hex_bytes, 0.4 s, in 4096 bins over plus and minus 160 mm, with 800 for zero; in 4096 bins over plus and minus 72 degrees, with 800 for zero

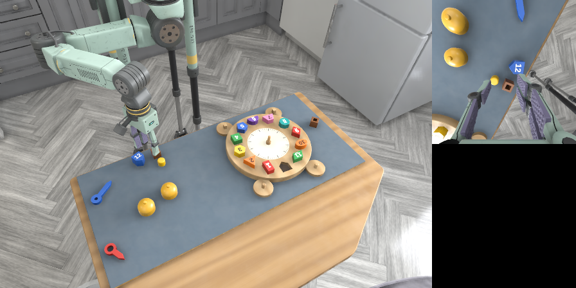R -206 743 642, 1 100 0, -78 1 63, 51. Base. Camera 838, 0 75 66, 100 0 0

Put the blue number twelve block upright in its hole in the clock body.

8FF9418B78087FD85193E800800800
